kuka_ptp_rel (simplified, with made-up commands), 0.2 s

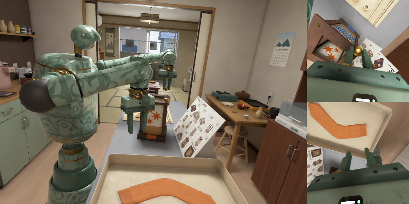R joints 117 75 -95 105 -127 129 43, 420 -418 1120, 0 0 -100, -86 -51 0, 40. L joints 111 22 -91 63 -123 124 110, 581 163 1148, 0 -1 -100, 93 37 -1, 24. Torso joints 345. Base. Camera 444 -992 1405, 5 95 -30, 100 -2 7

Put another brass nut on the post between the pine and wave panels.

L: PTP_REL {A1 -0.61, A2 -3.30, A3 1.80, A4 -3.12, A5 -2.32, A6 1.69, A7 17.56}
L: GRIP(14.6)
